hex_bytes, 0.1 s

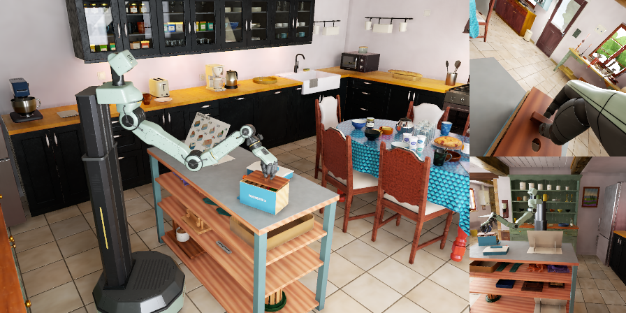R 175 831 1718, 2 100 -1, 76 -2 -65, 2, tips 20 41 148, 21 71 150, 8 53 76, -13 51 68. Base. Camera 1007, 0 39 92, 100 1 0

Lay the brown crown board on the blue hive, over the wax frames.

800800800800800800FFD800800800800800800800800800800800800800800800
